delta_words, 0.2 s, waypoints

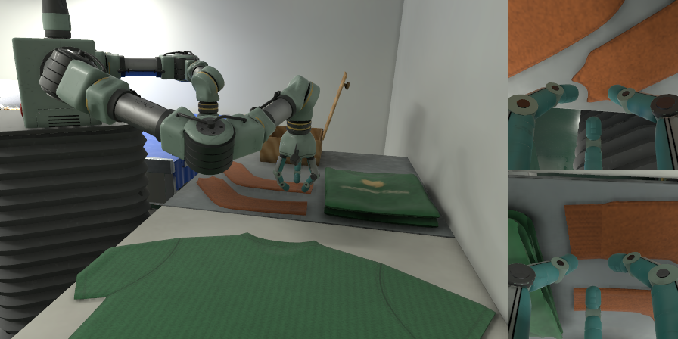R 117 342 960, 3 98 19, -77 -10 63, 37, tips 0 -27 147, 23 13 147, -23 13 147. L -132 344 1159, 0 100 0, 39 0 -92, 37, tips 0 26 147, 23 -13 146, -23 -13 146. Base. Camera 408, 1 30 95, 100 -2 0

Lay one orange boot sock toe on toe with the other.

R left 3 down 35 near 1 cw 1 close 1t500499500i500500499m500500499 L left 3 down 35 near 3 tipaway 0 close 1t500500500i500500500m500500500 B500500501
